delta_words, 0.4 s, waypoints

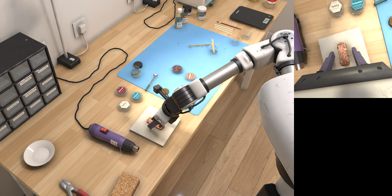R 36 853 678, -39 88 27, 57 0 82, 55. Camera 886, 0 73 68, 100 0 0

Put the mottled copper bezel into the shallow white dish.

R down 5 tipaway 0
